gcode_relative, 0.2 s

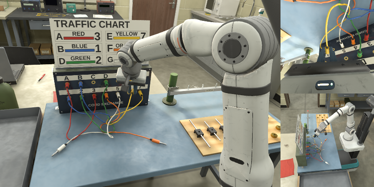R 588 112 1027, 40 -21 -89, 46 89 -1, 13. Base. Camera -108 362 1464, 79 -33 -52, -34 -94 8

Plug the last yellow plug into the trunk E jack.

G91 G1 X10.9 Y21.9 Z14.5 A-0.2 B0.0 C10.3 S0.0
